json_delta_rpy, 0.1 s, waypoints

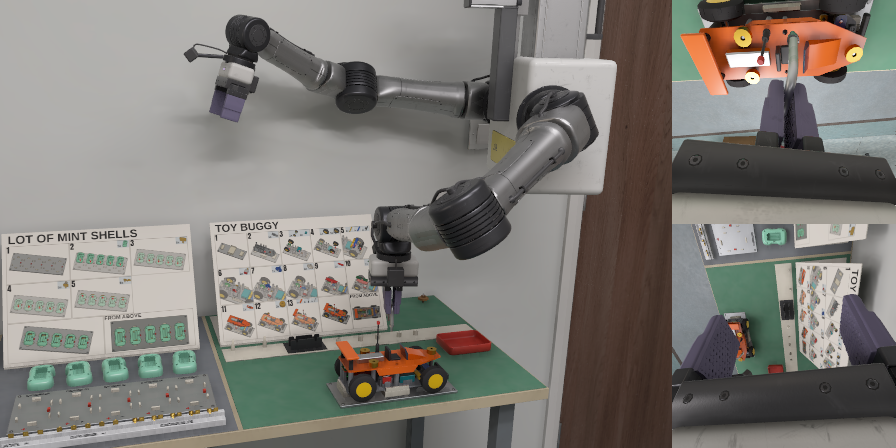R 704 20 1334, 29 11 -95, 34 -94 0, 94. L 348 202 965, 0 0 -100, -100 -2 0, 6. Base. Camera 516 1584 1496, -4 -97 -25, -100 3 2

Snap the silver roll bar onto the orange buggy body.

{"right": {"position": {"x": -0.1, "y": -0.4, "z": -0.3}, "rotation": {"roll": -0.1, "pitch": 0.0, "yaw": 0.0}}, "left": {"position": {"x": -8.1, "y": 19.7, "z": -46.5}, "rotation": {"roll": 0.0, "pitch": 0.1, "yaw": 13.2}, "grip": 0.00}, "base": {"forward": 0.3, "left": 0.0, "turn_left": 0.0}}
